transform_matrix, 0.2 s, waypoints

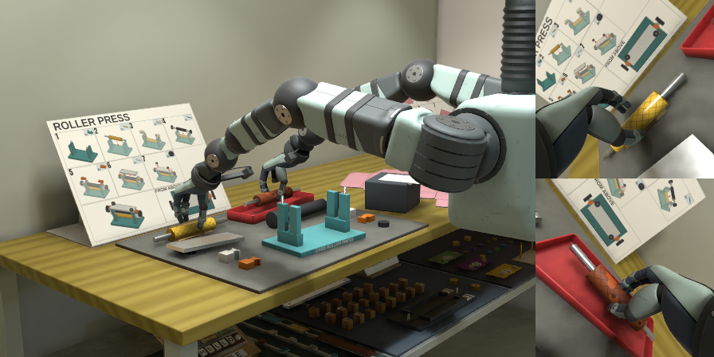R 733 -138 51, 9 1 -100, 99 7 9, 24, tips 14 20 105, 19 57 106, 5 57 105, -8 36 47. L 737 135 43, 11 0 -99, -99 3 -11, 42, tips 13 -12 105, 20 -66 105, 5 -67 105, -8 -34 56. Base. Camera -460 1219 493, 65 -73 -22, -75 -66 -2
right matrix: -0.067 0.994 0.085 0.733 0.998 0.066 0.015 -0.138 0.009 0.086 -0.996 0.051; gripper: 0.024; thumb: 0.014 0.020 0.105; index: 0.019 0.057 0.106; middle: 0.005 0.057 0.105; ring: -0.008 0.036 0.047
left matrix: -0.029 -0.994 0.109 0.737 -1.000 0.030 0.005 0.135 -0.008 -0.109 -0.994 0.043; gripper: 0.042; thumb: 0.013 -0.012 0.105; index: 0.020 -0.066 0.105; middle: 0.005 -0.067 0.105; ring: -0.008 -0.034 0.056
base: 0.000 0.000 0.000

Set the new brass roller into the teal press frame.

right matrix: -0.060 0.994 0.087 0.734 0.998 0.059 0.014 -0.138 0.009 0.088 -0.996 0.037; gripper: 0.009; thumb: 0.015 0.043 0.097; index: 0.018 0.044 0.102; middle: 0.005 0.047 0.102; ring: -0.008 0.035 0.048
left matrix: -0.028 -0.994 0.109 0.736 -1.000 0.029 0.005 0.135 -0.008 -0.109 -0.994 0.029; gripper: 0.041; thumb: 0.013 -0.013 0.105; middle: 0.005 -0.066 0.105
